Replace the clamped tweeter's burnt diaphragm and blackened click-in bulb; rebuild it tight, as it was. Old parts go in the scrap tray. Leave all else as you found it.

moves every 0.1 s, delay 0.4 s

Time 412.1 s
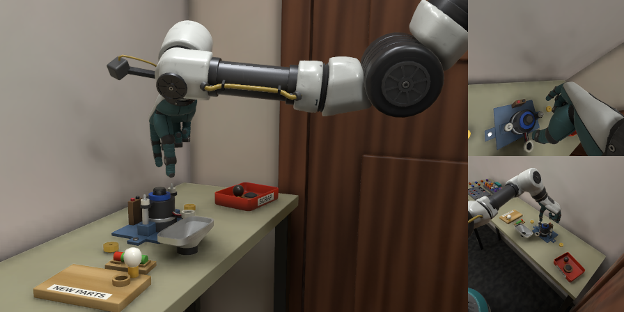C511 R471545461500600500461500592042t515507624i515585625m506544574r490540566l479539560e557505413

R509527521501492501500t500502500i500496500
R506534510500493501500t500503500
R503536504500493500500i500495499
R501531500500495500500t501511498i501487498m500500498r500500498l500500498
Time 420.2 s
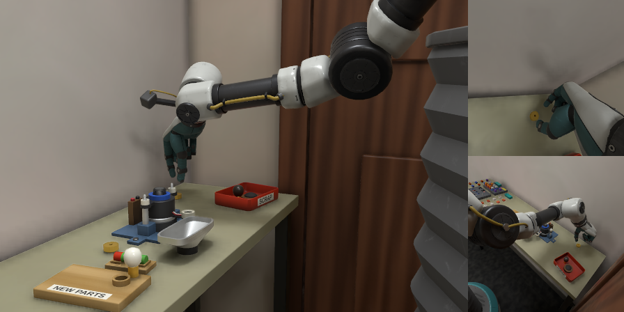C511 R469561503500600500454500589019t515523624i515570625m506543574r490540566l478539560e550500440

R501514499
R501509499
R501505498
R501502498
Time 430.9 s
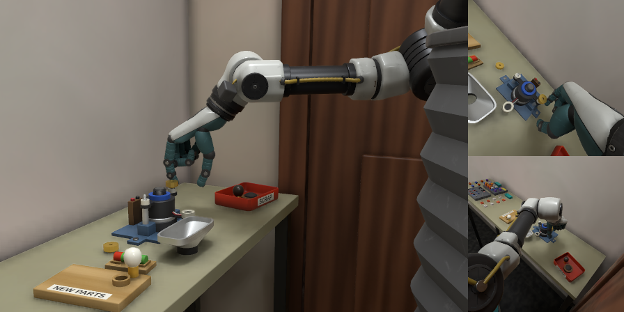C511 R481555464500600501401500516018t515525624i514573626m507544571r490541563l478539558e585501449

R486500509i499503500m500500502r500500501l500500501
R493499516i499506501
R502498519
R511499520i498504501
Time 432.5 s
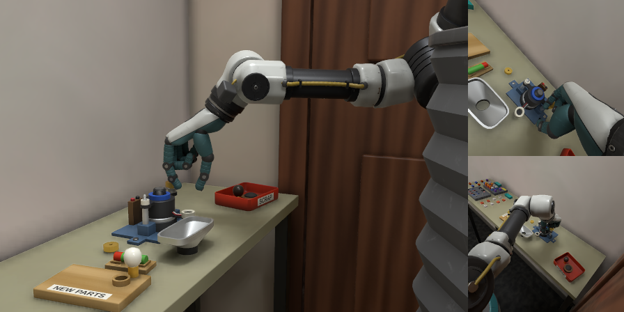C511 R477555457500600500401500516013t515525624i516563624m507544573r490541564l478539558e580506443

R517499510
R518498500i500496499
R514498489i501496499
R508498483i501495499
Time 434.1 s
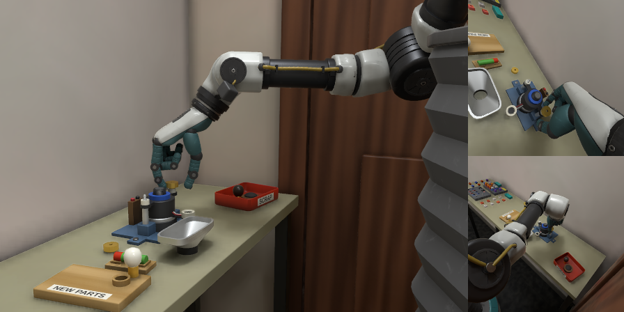C511 R473555462500600500402500481017t515525624i515571626m507544573r490541564l478539558e573500450

Ri500499500m500500501r500499501
R501499499500500500500
hold
hold
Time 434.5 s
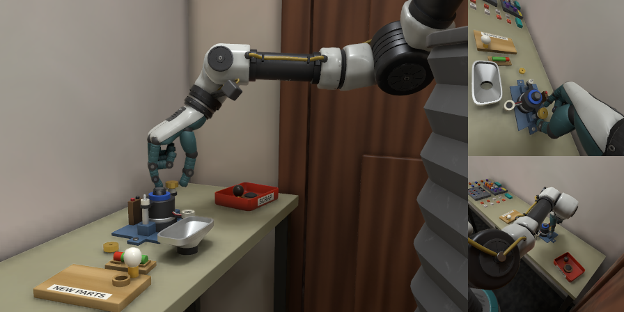C511 R471554462500600500407500464017t515525624i515569625m506544573r490541565l479539559e570499451

Rt500504500i500494500
hold
Rt500504500i500493499
Rt500504500i501493499
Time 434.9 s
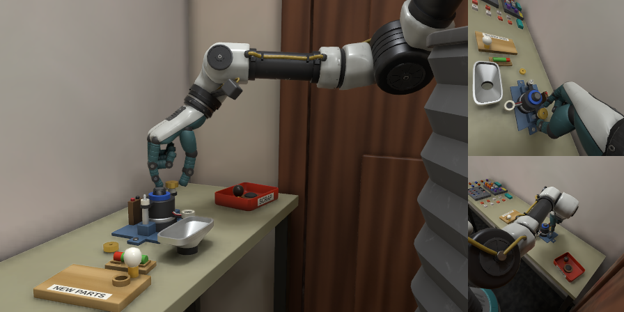C511 R471555462500600500407500464017t515525624i515569626m506543574r490540566l479539559e570499451

Rt501503500i501495499
Rt501510497i502488496m500500498r500501498l500500498
Rt502518494i503481493m500500497r500500497
Rt502520493i503479492m500500497l500500497
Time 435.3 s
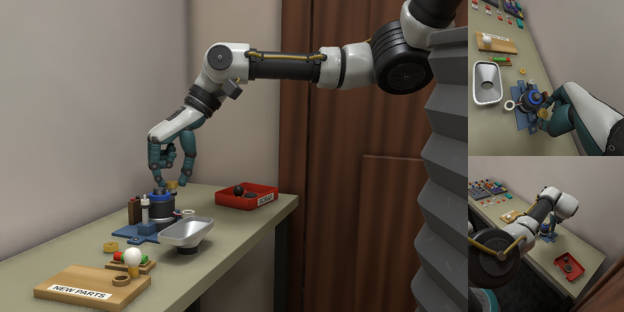C511 R471554462500600500407500464010t515528625i515564626m506543574r490540566l479539559e570499451

Rm500500497r500500497
Rm500500497r500500497l501501498
Rm500500497r500500497l501501498
Rm500500497r500500497l501501498
hold
R500498499500501500500m500500497r500501497l500500498
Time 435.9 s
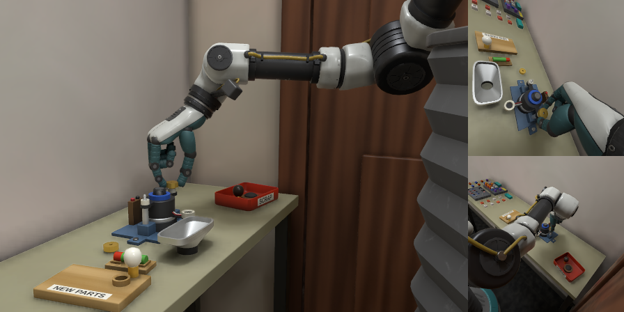C511 R471555462500600500407500464008t515530624i515562625m506544570r490540562l479539556e570499451

R500498499500509500500
R501498498500519500500t501519494m500500497l500500498
R501498498500523500500
R501498499500524500500m500501498r499501499l500501499
R500498499501524500500
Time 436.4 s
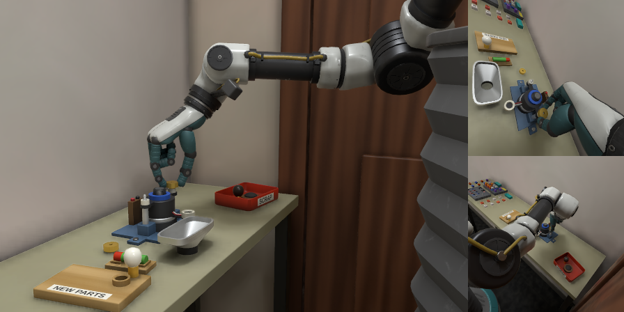C511 R471555462500600500406500466008t515530624i515562625m506544566r491540558l479540553e571499451

R500498499501525500500
R501498499500525500500t505520494r500501499l500501499
R501498499500524500500
R501498499500524500500
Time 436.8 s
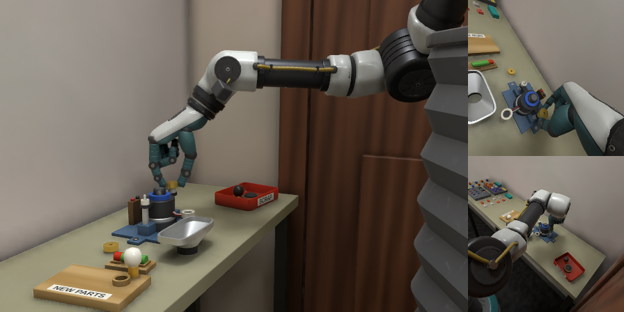C511 R471555462500600500400500498009t513530624i515562625m506544563r490541557l479541552e574504446

R500498499500524500500
R501498499501518500500
R501498498501512500500
R501498499500509499500
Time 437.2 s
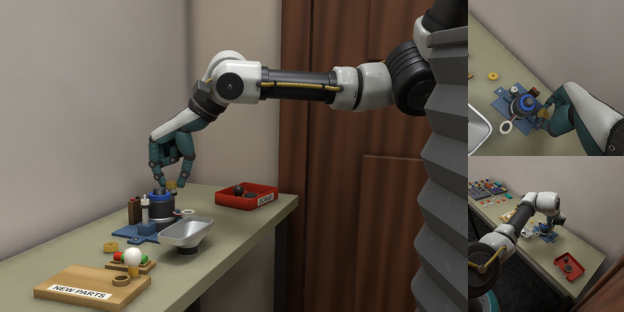C511 R471555462500600500405500532009t513530624i515562625m506545563r490542556l478542551e574509439

R501498499500508499500
R501498499500508500500
R501498498500509500500
R501498498500514500500
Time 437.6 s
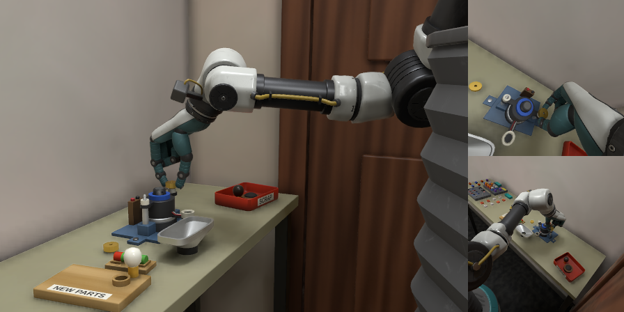C511 R471555462500600500416499554009t513530624i515562625m506545563r490542556l478542551e571511434

R501498498500519500500
R501498498500517500500
R501498498500512500500t506519493i503480493r500501500
R501498499500509500500
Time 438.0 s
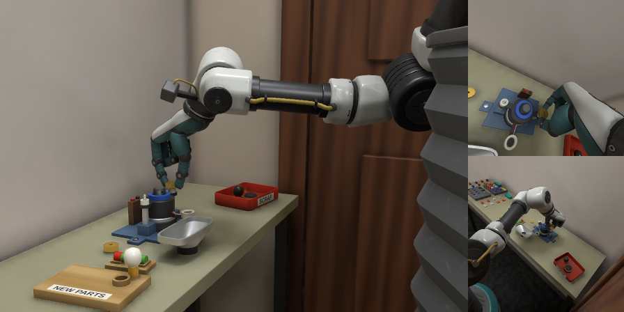C511 R471555462500600500423500564009t513530624i515562625m506545563r490542556l478542551e569513430

R501498499500509500500
R501498499500509500500
R500498498500508500500
R500498498500508499500
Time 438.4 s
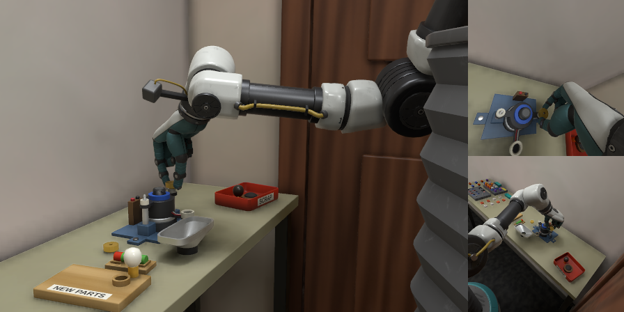C511 R471555462500600500439500579008t513530624i515563625m506545563r490543556l478542551e566514426

R501498498500508499500
R501498498500508500500
R500498498500508500500
R501498499500508500500t507519494
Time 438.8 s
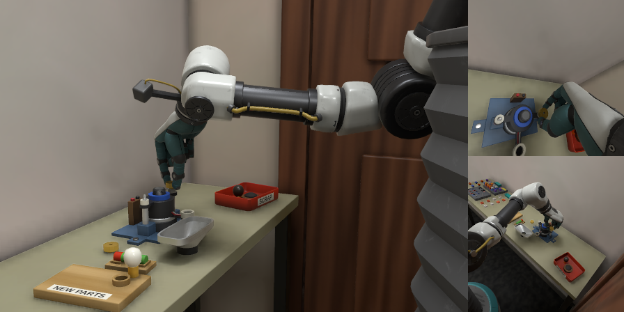C511 R471555462500600500449500586008t514530623i515563625m506545563r490543556l478542551e563514423

R501498499500508500500
R500498499500499500500
hold
hold
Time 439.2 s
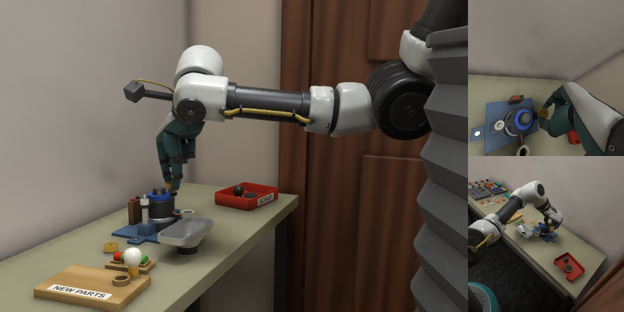C511 R471555462500600500459500591008t513531623i515563625m506545563r490543556l478542551e560514421

hold
hold
Rt504515496i502485495
R500497498t502505499i501495499
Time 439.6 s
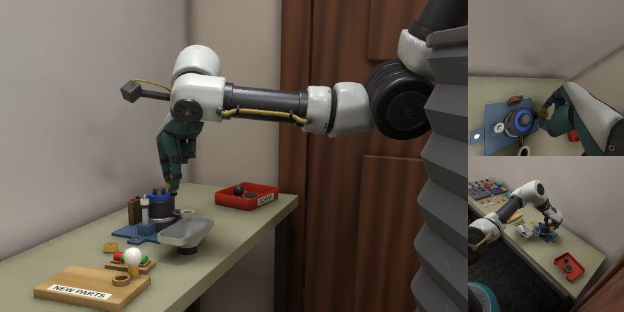C511 R471555462500600500459500591009t515530624i515563625m506545563r490543556l478542551e560514421

Rt500499500i500501500
Rt501497500i500503500
R501499499t501495500i500504500
R501499499500496500500t500496500
R501499500500479500500t500498500
R501499500500460500500i500501500m500499505r500500503l500499501
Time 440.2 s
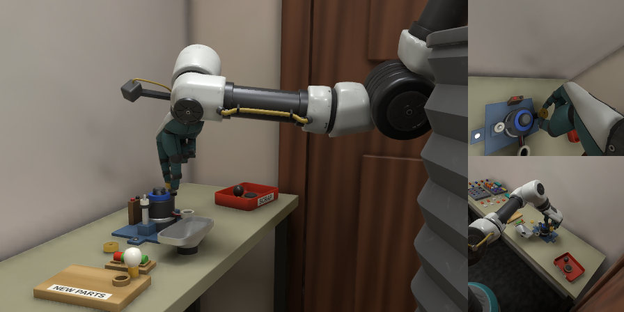C511 R471554462500600500459500591012t514528624i515565626m506545563r490543556l478542551e560514421

R502498500500450500500m500500506r500499504l501498505
R501498499500447501500i500501500m500500506r500498507l500498504
R500497499500449501500m500500504r500499504l501498506
R500498499500452500500r500500503
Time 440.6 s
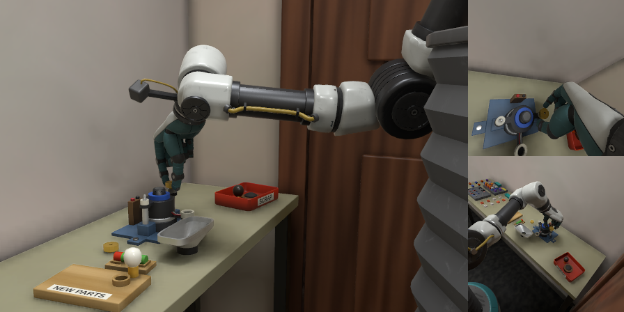C511 R471555462501600500435500576016t515525624i515568626m506544564r490543556l478542551e566513427

R500497499500454500500m500500502r500500502l501499504
R500498499499456500500m500500502l500500502
R499497499499462501500m500500502r500500502
R500497499499478501500m500500502r500499501
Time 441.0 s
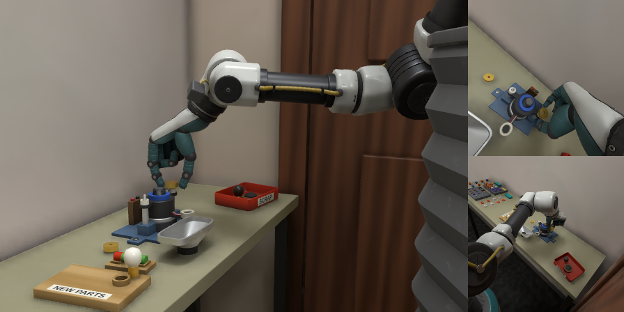C511 R472555462501600501401501515017t515525624i515569626m507544570r490542563l479539557e574506443

Rm500500502r500499501
R501498498500499500500r500499501
hold
R500498499t500501501i500496500
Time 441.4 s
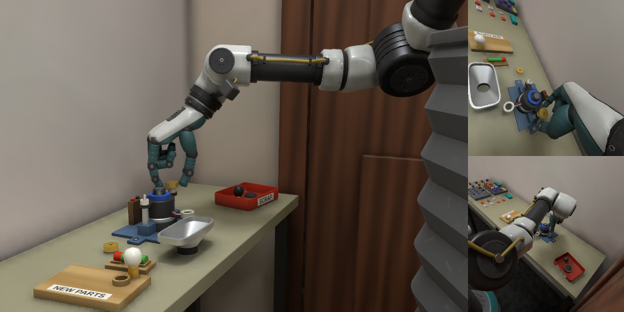C511 R471555462500600500406500465017t515525624i515569626m507544572r490541565l479539559e570499451

Rt500503501i500494500
Rt500504500i500493499
Rt500506500i500493500
Rt500506500i500496500
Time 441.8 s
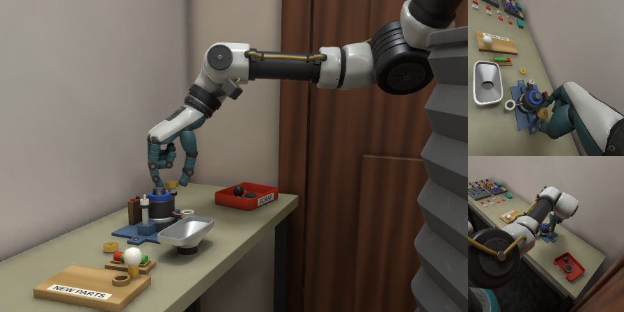C511 R471554462500600500407500464016t515525624i515569626m507544574r490540566l479539559e570499451

Rt501506498i501493498
Rt501514496i502486495m500500497r500500497l500501498
Rt502521492i504479491l501500497
Rt502520493m500500497l501500497
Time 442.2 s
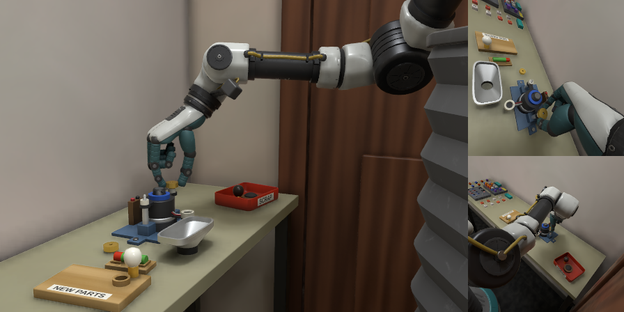C511 R471554462500600500407500464010t515528625i515563626m507544574r490540566l479539559e570499451

Rt502521493i504479492m500500497r500500497l501501498
Rm500500497l500500498
Rm500500497r500500497l500500498
Rm500500497r500500497l500500498
hold
Rm500500497r500501497l500501498
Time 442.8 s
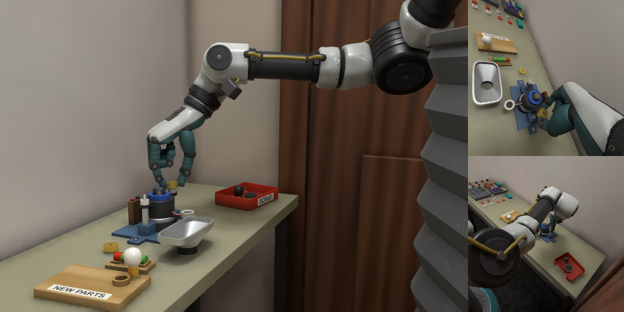C511 R471555462500600500407500464009t515529624i517562625m507544570r490540562l479540556e570499451

hold
R502498498t503521493m500500497l500501498
Rm500501498r499501499
hold
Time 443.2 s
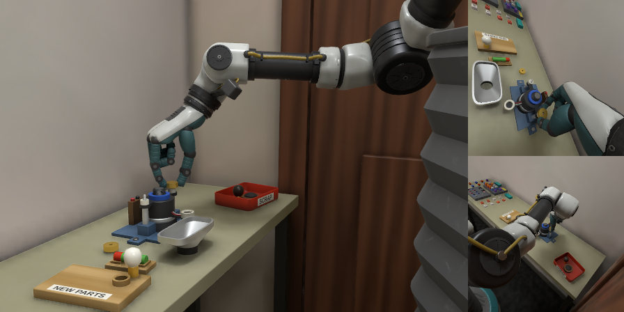C511 R471555462500600500407500464009t515529624i517562625m507544565r491541558l479540553e570499451

hold
R502498498500509500500r500502499l500501499
R501498498500519500500
R501498498500524500500
R501498498500525500500
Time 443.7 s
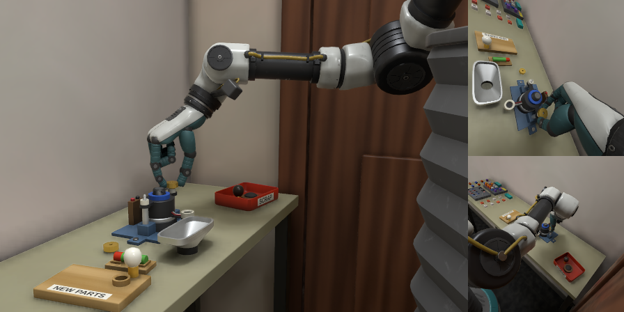C511 R471555462500600500407500464009t515530624i517562625m507545563r490542557l478541551e570499451

R501498498500525500500t507520494
R501498499500525500500
R501498500501525500500t509520494
R501499499501523500500
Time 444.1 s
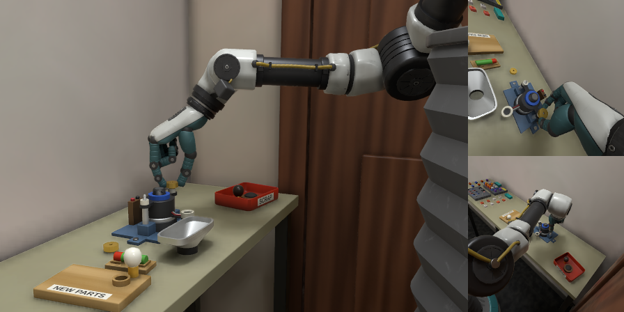C511 R472555462500600500400500493009t512530624i518562626m507545563r490543556l478542551e574502448

R501498499500494500500
Rt510520493i501479492
hold
hold
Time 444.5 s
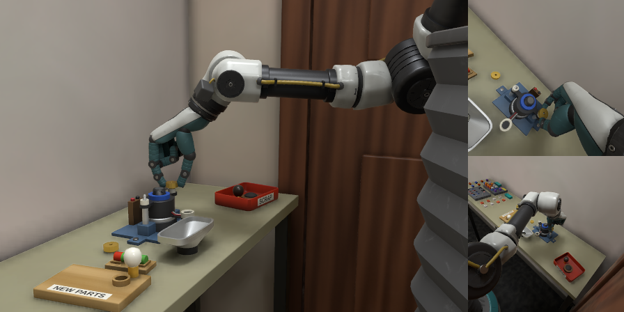C511 R471554462500600500404500528008t511531624i518562626m507545563r490543556l478542551e574507441

hold
Rt505514497i502486496
R501497499t501503499i500497499
Rt500498500i500501500
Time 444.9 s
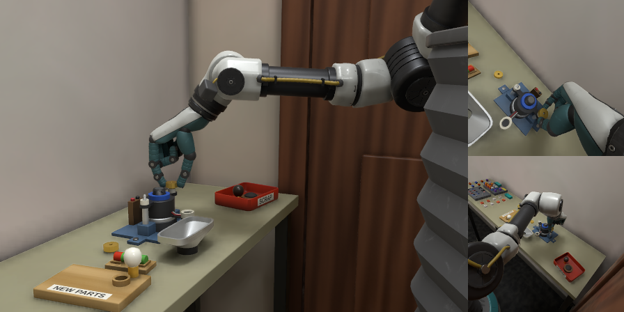C511 R471554462500600500401500514009t515530624i515562625m507545563r490543556l478542551e575505444

Rt500496500i500503500
Rt500493500i500506500m500500501r500499501l500500501
Rt501494500i500506499m500498504r500498504l500498504
R500495499t501497500m500500506r500499503l500499503
R499491498i500502500m500500506r500498506l500499504
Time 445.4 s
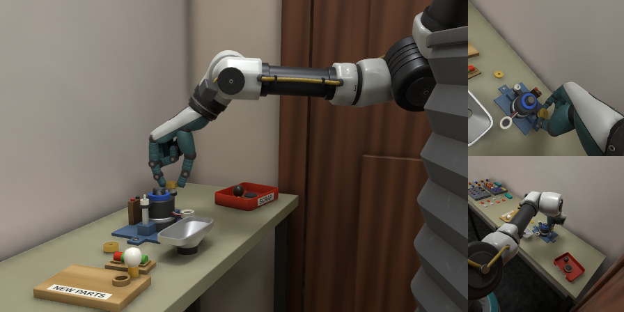C511 R472554462500600500401500514011t514529624i515565626m507545563r490543556l478542551e575505444

R497487494501499500500m499500506r500499504
R494486488501498500500i500499500m499499505r500500504l501498504
R487490476500497500500i500499500m500500502r500500503l501498503
R480494466500495500500m500500502l501499503
